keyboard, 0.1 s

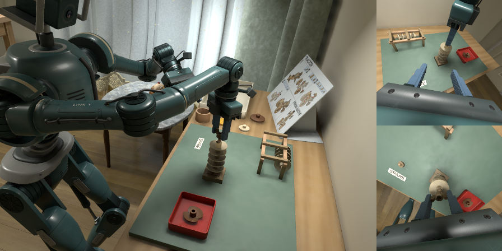R 135 484 774, 0 100 -1, 52 -1 -85, 37. L 44 453 921, 53 59 -61, -75 -1 -66, 60. Base. Camera 1527, 4 51 86, 100 -7 0

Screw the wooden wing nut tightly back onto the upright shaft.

R> f2 x10
